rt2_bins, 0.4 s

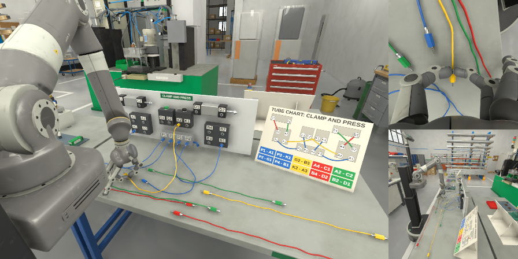R 440 73 800, -2 3 -100, -82 58 3, 2, tips 0 -15 158, 30 113 166, 0 11 160, -30 114 166. Base. Camera -166 -378 1392, 87 19 -45, 21 -98 -2

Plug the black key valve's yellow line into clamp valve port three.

0 149 138 171 126 127 97 255 128 130 128 128 120 133 128 126 127 128 123 131 128 128 128
